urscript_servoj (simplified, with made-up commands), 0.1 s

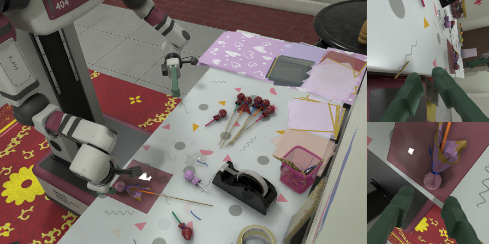R joints -3 -1 101 23 -113 -10, 270 -185 76, -26 38 -89, 22 -87 -44, 37. L joints -21 28 59 124 -72 -44, 188 253 37, 56 -78 -29, 17 -24 96, 13. Torso joints 524. Camera 769 -533 813, -42 59 -69, 85 52 -7
right: servoj([-0.0445, -0.0115, 1.7582, 0.4079, -1.9722, -0.1791])
right: rq_move(161)
left: servoj([-0.3653, 0.4848, 1.0244, 2.1672, -1.2631, -0.7698])
left: rq_move(222)
set_torso([0.524])

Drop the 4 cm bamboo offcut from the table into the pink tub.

left: servoj([-0.3757, 0.4586, 0.9193, 2.3147, -1.2564, -0.7358])
